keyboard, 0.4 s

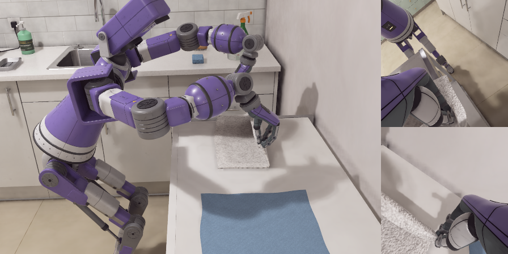R 217 609 1103, -9 100 1, 100 9 -2, 0, tips 17 37 126, 23 51 126, 4 46 125, -13 47 122. L 209 608 1508, 37 93 -1, 93 -37 -1, 2, tips 15 -32 126, 17 -49 125, 5 -48 126, -13 -47 122. Camera 712, -1 45 89, 100 3 0

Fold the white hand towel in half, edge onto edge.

R> a49 f22 e1 j7 L> a36 f20 w3 i1 e2 j13 x2
